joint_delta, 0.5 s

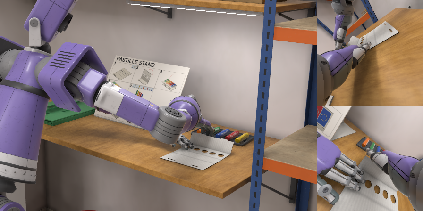R joints 64 62 -45 98 46 -52 33, 573 -330 871, 9 0 -100, 99 3 9, 0, tips 64 96 79, 23 81 105, 4 84 111, -13 79 106. L joints 90 -1 -86 61 81 -37 -23, 512 -221 826, 4 -17 -98, -22 96 -17, 30, tips 55 -104 74, 27 -143 97, 5 -155 99, -17 -145 97. Torso joints 426. Base. Camera -1080 -1342 1561, 78 57 -27, 59 -80 2

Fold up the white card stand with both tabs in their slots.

R387565538593364599633500t499500500i499497500m500500500r500497499 L505484490470503471506485i500501501m498518517r499512512
